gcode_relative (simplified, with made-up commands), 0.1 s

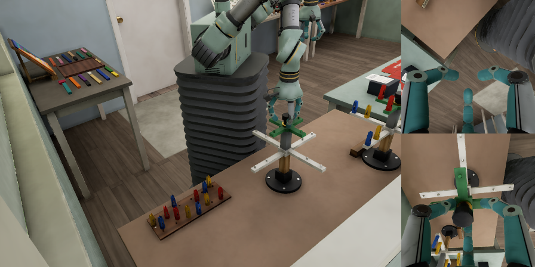R 368 -305 285, 0 -1 -100, -44 90 -1, 53, tips 0 -34 146, 30 17 147, -30 17 147. L 350 178 414, 0 0 -100, -70 -71 0, 38, tips 0 27 132, 23 -13 132, -23 -13 132. Base. Camera 528 -1191 829, -41 72 -55, 90 43 -10

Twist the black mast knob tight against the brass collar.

T1 G91 G1 X0.0 Y0.0 Z0.0 A0.0 B0.0 C0.0 S52.7
T2 G91 G1 X0.0 Y0.0 Z0.0 A0.0 B0.0 C0.0 S37.6
